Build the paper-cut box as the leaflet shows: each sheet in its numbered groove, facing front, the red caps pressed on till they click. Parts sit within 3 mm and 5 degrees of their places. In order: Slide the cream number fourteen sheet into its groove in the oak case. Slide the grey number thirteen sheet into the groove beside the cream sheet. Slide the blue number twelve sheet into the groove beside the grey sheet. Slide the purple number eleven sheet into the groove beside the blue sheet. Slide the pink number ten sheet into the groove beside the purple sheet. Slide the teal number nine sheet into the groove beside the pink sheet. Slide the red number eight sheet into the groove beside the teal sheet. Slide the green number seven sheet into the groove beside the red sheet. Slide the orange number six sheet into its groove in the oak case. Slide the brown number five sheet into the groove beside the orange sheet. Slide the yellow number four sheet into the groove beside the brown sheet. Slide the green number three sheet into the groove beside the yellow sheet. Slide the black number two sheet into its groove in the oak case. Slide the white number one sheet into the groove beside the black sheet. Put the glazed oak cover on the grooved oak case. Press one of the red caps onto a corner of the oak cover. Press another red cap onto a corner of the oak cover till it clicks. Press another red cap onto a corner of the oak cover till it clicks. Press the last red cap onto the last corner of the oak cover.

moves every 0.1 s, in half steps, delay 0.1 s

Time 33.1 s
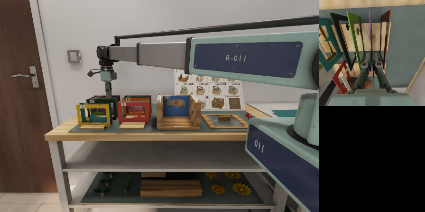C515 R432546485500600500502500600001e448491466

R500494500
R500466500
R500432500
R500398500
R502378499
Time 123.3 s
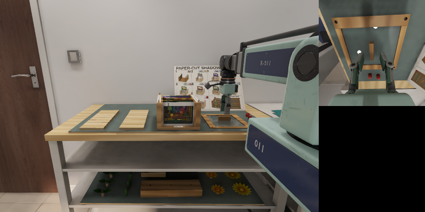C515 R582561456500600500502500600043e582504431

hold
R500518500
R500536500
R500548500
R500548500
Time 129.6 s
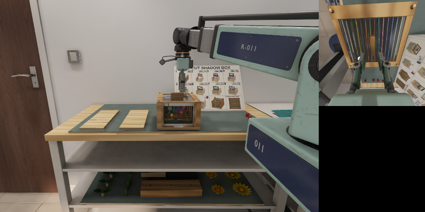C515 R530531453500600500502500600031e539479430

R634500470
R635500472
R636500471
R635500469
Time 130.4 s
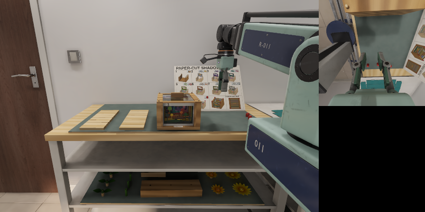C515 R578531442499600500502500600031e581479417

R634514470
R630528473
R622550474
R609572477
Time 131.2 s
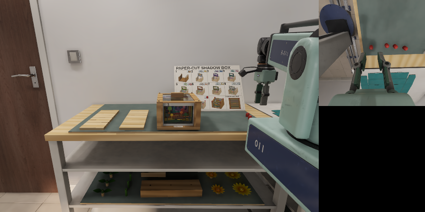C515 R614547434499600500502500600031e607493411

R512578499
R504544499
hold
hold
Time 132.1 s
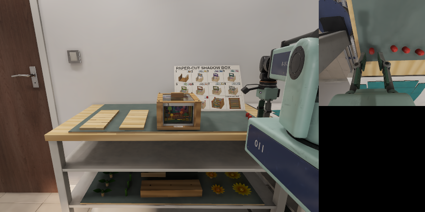C515 R617563434500600500502500600031e609505410

R500548500
R499548498
R499534498
hold
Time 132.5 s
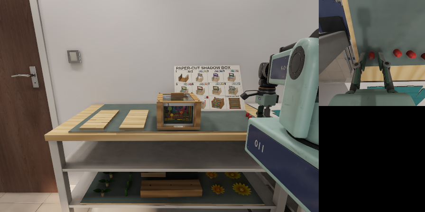C515 R617571434500600500502500600031e609511410

hold
R500500500500500500469
hold
hold
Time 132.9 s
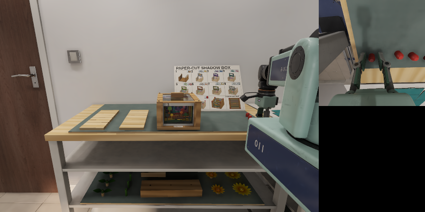C515 R617571434500600500502500600022e609512410

hold
R500496500
R500468500
R500434500
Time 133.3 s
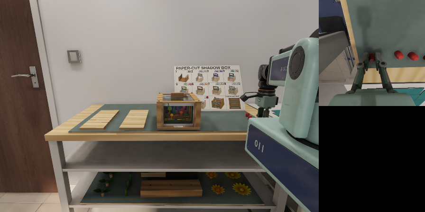C515 R617571434500600500502500600017e609512410

R500400500
R500380500
R497370500
R491368502
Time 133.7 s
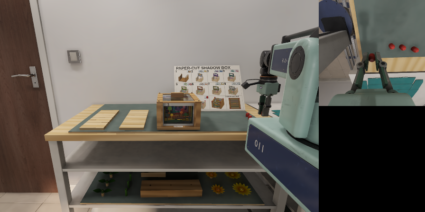C515 R617551434500600500502500600017e609496410

R471374502
R445386504
R414414506
R391442509
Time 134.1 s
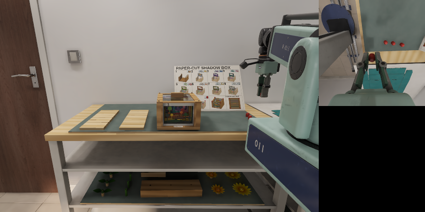C515 R609532434500600500502500600017e603481411

R375470511
R368486509
R364496507
R364500504
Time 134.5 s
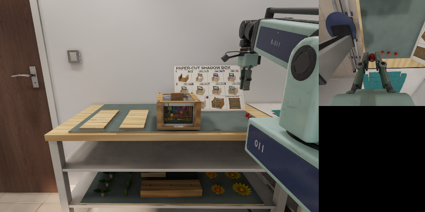C515 R591528436501600500502500600017e590478412

R364500501
R363500499
R364500497
R364500494
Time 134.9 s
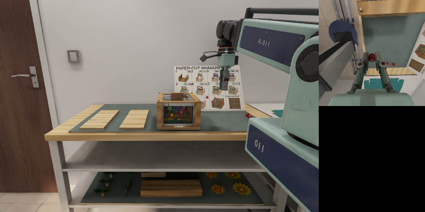C515 R565528436501600500502500600017e568478412

R364502494
R365502493
R363502492
R364500491
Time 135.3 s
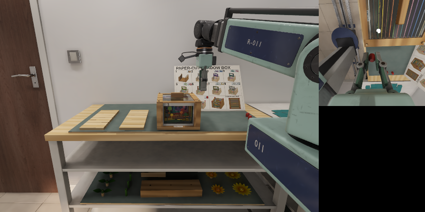C515 R542528435501600500502500600017e550478412

R364500491
R365500493
R365500493
R365500493
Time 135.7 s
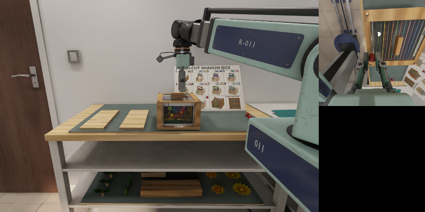C515 R520528433501600500502500600017e531477412

R378506493
R398510493
R434512496
R468510497
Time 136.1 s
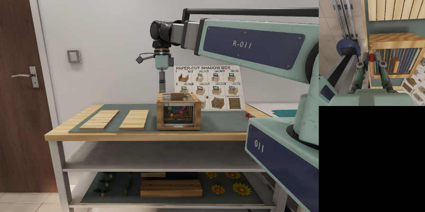C515 R502530432501600500502500600017e515478412

R490506500
hold
hold
R500502500
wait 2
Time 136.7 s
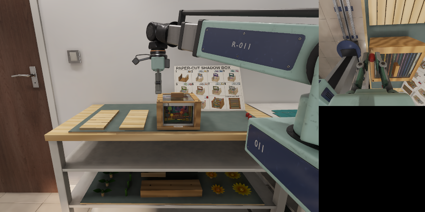C515 R500530432500600500502500600017e514479412

hold
R500512500
R499524498
R499534498
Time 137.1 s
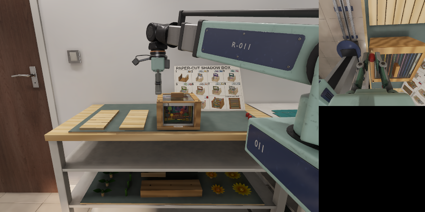C515 R500531432500600500502500600017e514479412

R500536500
R500532500
R500524500
R500520500
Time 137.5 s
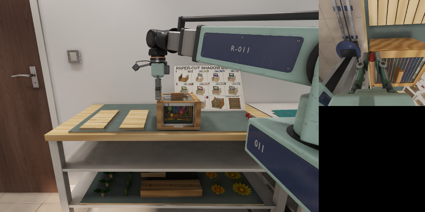C515 R500537432500600500502500600017e514484412

R500520500
R500516500
R500514500
hold
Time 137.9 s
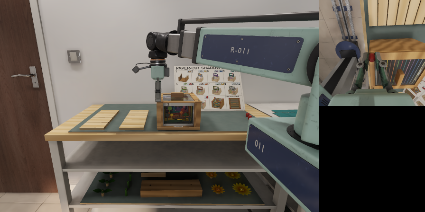C515 R500539432500600500502500600017e514486412

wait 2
R500504500
R500498500
R500496500
hold
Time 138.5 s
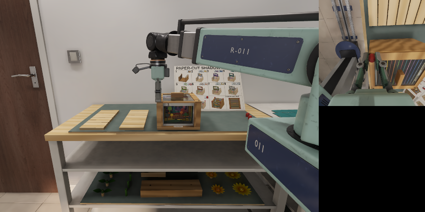C515 R500539432500600500502500600017e514486412

hold
R500496500500500500515
hold
hold
hold
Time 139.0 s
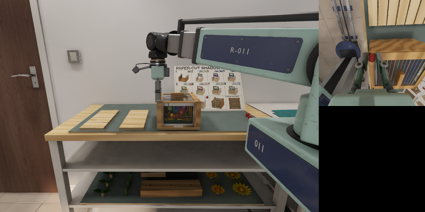C515 R500539432500600500502500600032e514486412

R503496500
R512470503
R527444509
R561448521
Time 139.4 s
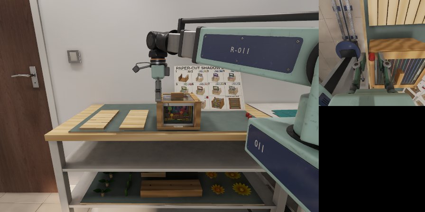C515 R501536432500600500502500600032e516482412

R598468533
R623488542
R635496545
R637498546
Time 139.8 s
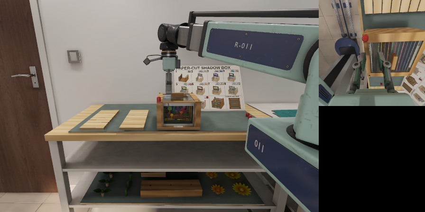C515 R517531438500600500502500600032e531479417

R637500546
R637500546
R637502546
R637502546
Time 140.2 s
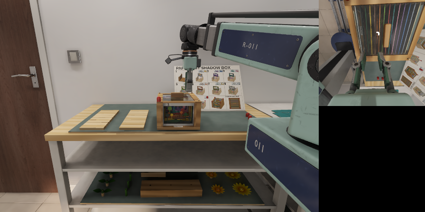C515 R540530446499600500502500600032e550479423

R637500546
R637500546
R637500546
R637500546
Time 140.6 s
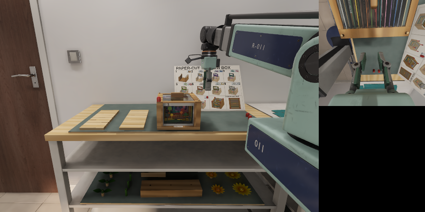C515 R560531452499600500502500600032e564479428

R637500546
R637500546
R637504546
R637512546
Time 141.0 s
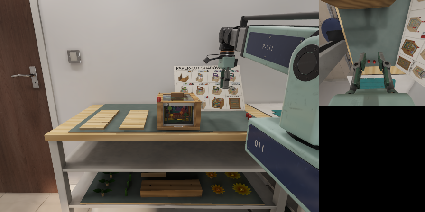C515 R586531461499600500502500600032e588479438

R634524546
R626546542
R613568539
R592594530
